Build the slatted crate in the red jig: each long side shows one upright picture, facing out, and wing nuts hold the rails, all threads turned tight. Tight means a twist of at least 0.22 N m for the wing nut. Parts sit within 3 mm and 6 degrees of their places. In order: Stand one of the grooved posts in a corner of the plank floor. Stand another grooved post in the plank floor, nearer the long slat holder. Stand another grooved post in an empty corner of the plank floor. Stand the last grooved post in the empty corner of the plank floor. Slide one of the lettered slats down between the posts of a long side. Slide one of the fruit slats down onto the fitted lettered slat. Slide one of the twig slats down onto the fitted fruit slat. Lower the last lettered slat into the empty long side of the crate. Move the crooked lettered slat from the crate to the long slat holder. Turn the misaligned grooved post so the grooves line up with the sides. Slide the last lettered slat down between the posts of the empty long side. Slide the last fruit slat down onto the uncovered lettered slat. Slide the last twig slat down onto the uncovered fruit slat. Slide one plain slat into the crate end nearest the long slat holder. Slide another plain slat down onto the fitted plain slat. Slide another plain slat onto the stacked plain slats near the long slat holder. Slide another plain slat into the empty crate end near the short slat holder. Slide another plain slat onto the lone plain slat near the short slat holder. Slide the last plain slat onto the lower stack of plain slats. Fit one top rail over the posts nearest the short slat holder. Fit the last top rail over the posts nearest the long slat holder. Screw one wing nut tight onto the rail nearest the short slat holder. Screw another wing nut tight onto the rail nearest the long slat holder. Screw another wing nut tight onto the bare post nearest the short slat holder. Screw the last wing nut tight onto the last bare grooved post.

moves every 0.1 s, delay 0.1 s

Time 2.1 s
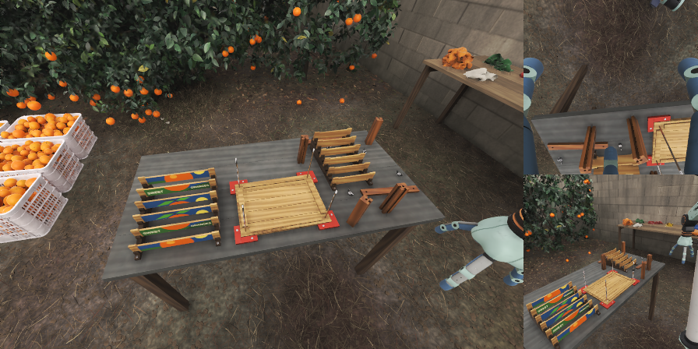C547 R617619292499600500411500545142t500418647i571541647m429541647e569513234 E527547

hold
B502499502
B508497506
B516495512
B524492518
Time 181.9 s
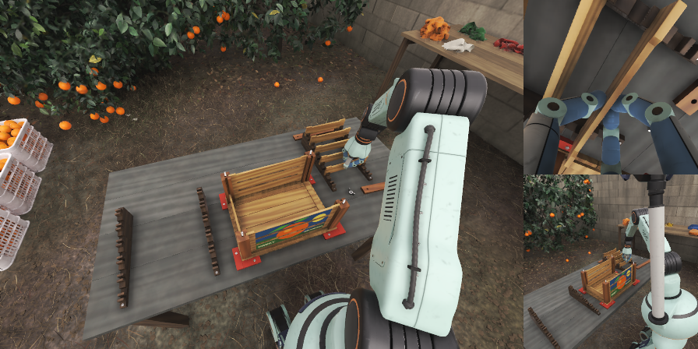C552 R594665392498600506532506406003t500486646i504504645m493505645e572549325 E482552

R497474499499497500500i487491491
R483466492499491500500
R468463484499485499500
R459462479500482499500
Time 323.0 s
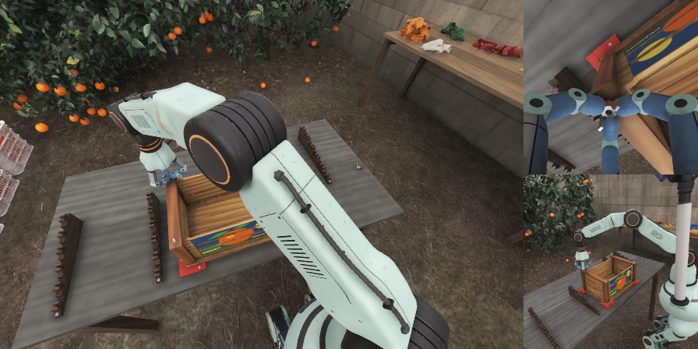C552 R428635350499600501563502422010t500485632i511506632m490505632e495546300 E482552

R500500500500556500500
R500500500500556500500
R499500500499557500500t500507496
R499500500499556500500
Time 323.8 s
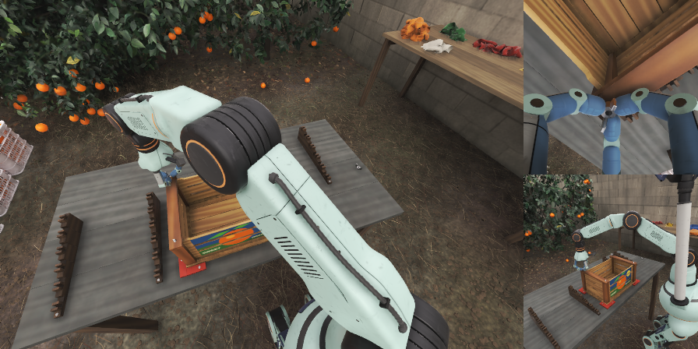C552 R427635350502600501411502454010t500485632i511504632m490507632e494549300 E482552

R500500501500555500500
R500500501500557500500
R500500500500556500500
R500500500500556500500
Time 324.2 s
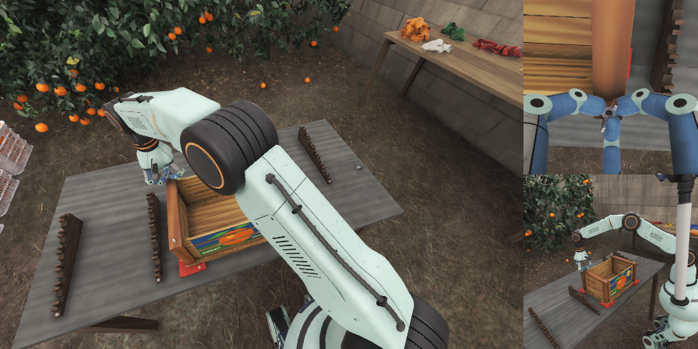C552 R427635350503600499407503536010t500485632i511505632m490507633e493550301 E482552

R500500501500556501500
R501500501500556501500
R501500500500556500500
R501500500499556500500i495498497m504492496
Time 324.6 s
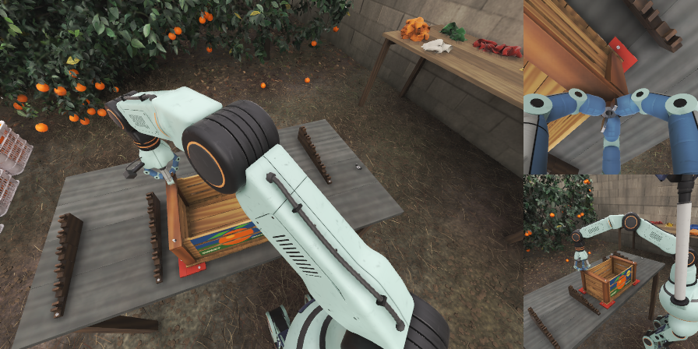C552 R427635351502600498455503589010t500485632i511505632m490507633e493550301 E482552

R501500500500556500500
R501500500500556500500
R500500500500557500500
R501500500500557500500
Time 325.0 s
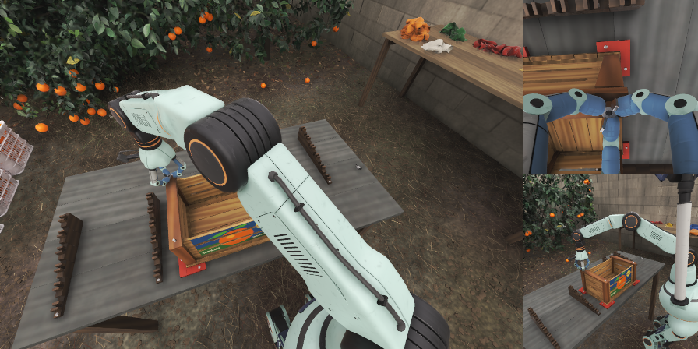C552 R428635351500600497537503593010t500485632i511506632m490506633e494550301 E482552

R501500499500555500500
R500500499500556500500
R500500499500557500500
R500500499500556500500
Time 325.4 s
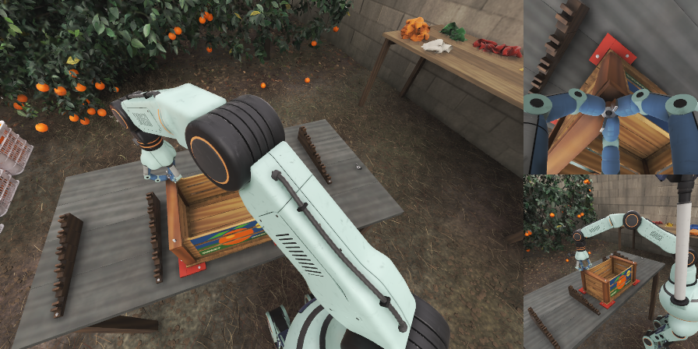C552 R428635350498600498594502535010t500485632i511506632m489506633e495548301 E482552

R500500499500556500500
R500500499500552500500
R500500500500533500500
hold
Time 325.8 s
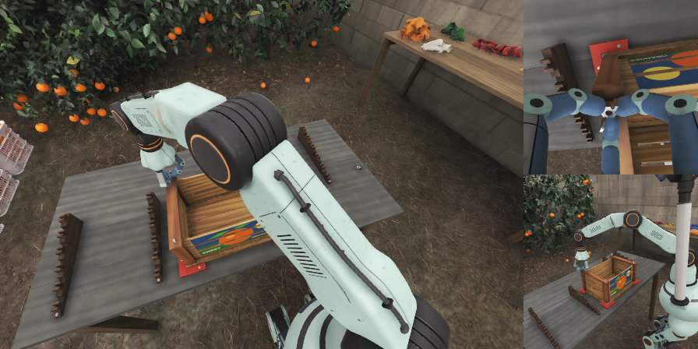C552 R428635350498600499591502459010t500485632i511506632m489506633e496547300 E482552

Rt500505496i496499498m504494496
Rt500504497i498500499m504495497
hold
Rt500505497i498499499
R500500500500501499500t500503498i499499499m502497498
R499499500500501498500t500501500i499500500m500499500
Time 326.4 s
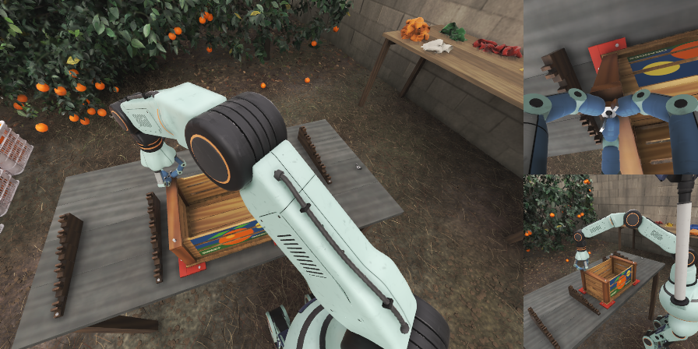C552 R428635350498600500590502456011t500485632i511506632m489506633e496547300 E482552

Rt500498500i502501500m498501500
R499500500500500499500t500496500i503502500m496502500
R499500500t500489500i510506499m489505499
Rt500489500i512507499m486507499
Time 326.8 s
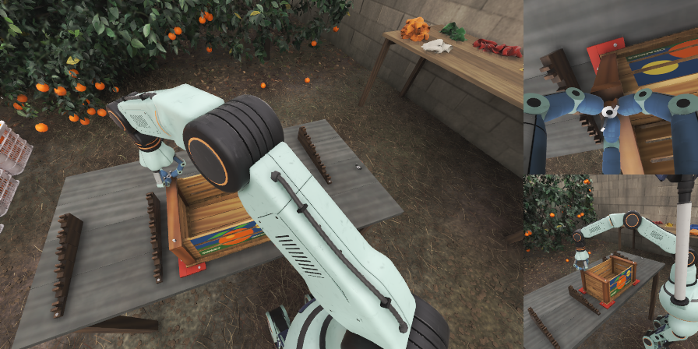C552 R428635350500600500589500455019t500480632i514508633m486509633e494548300 E482552

R500500500500487500500t500493500i509505500m486507499
R500500500500463500500m494503500
R500500500500447500500m500500501
R500501500500443500500
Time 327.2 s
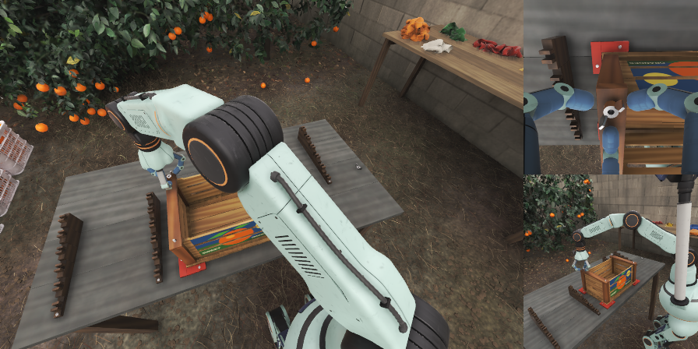C552 R428635350500600500599500490039t500473632i523513632m474515632e494548300 E482552

R500501500500442500500
R500500500500441500500m501499500
R500500500500441500500
R501500500500441500500
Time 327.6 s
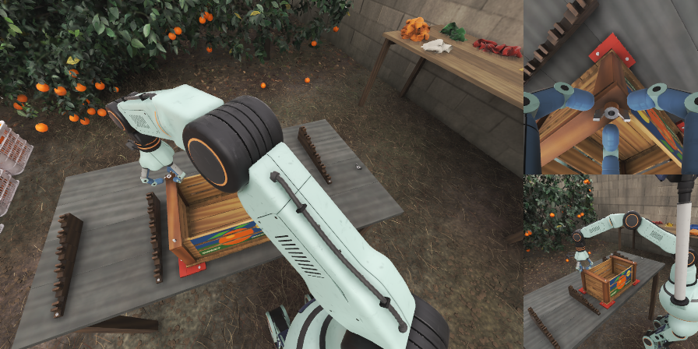C552 R428635350500600499564501577038t500473632i523513632m477513633e494548300 E482552

R501500500500441500500
R500500500500441500500
R500500500500442500500
R500500500500441500500
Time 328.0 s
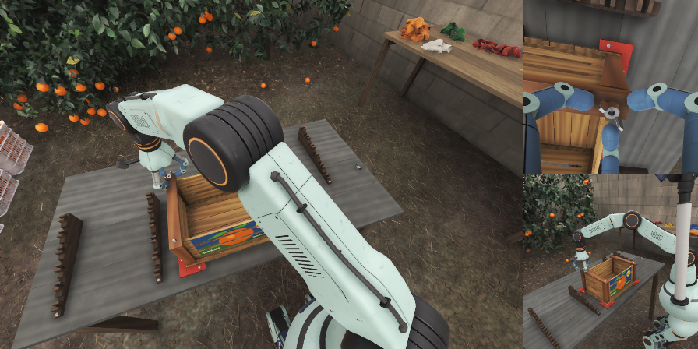C552 R428635350500600499492501600038t500473632i523513632m477513633e494548300 E482552

R500500500500441500500
R500500500500441500500
R500500500500441500500
R500500500500441500500
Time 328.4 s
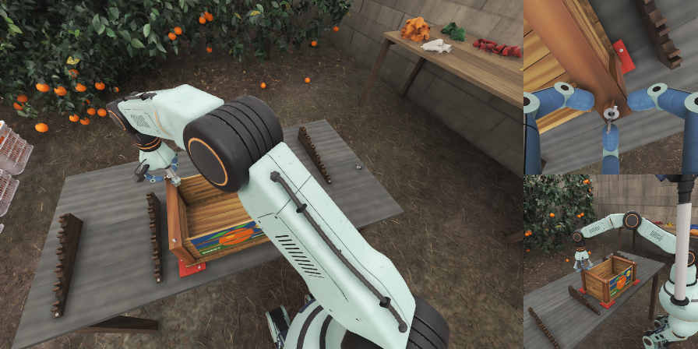C552 R428635350500600499412501547038t500473632i523513632m477513633e494548300 E482552

R500500500500441500500
R500500500501441500500
R500500500501442500500
R500500500500441500500
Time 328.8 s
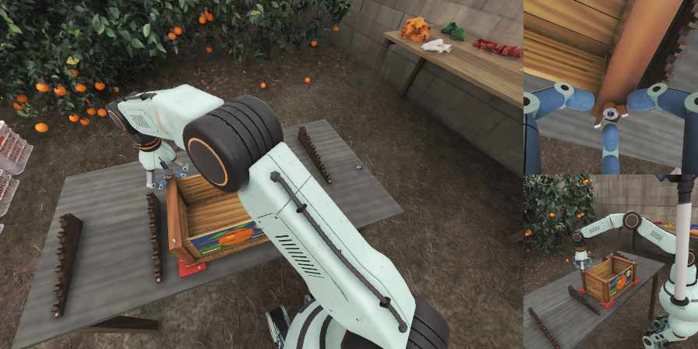C552 R428635350500600499404500473038t500473632i523513632m477513633e494548300 E482552

R500500500500441500500
R500500500500442500500
R500500500500441500500
R500500500500441500500
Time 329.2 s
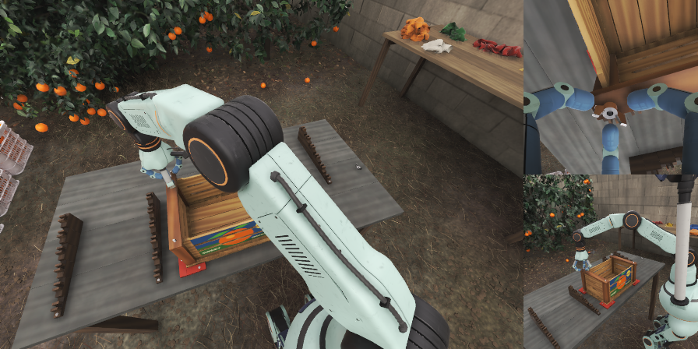C552 R428635350500600499470499404038t500473632i523513632m477513633e494548300 E482552

R500500500500455500500
R500500500500478500500
R500500500501494500500
hold
